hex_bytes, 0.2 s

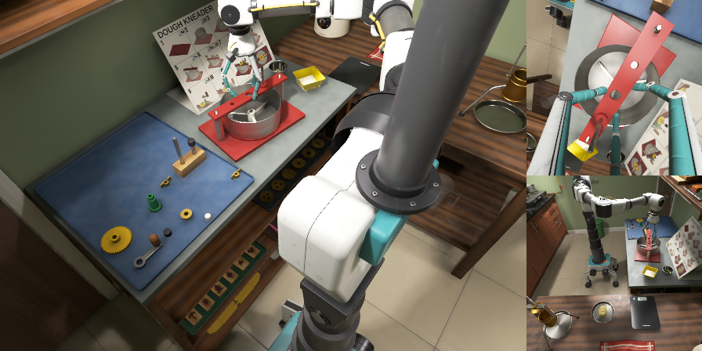R -76 705 911, 6 100 -6, -65 8 76, 62, tips 0 -22 203, 36 26 200, -37 26 199. Base. Camera 1677, -4 78 63, 100 5 0

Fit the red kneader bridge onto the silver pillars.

7F87FF810800800800BAE8007DE80D7FC8108027FD80F802800800800
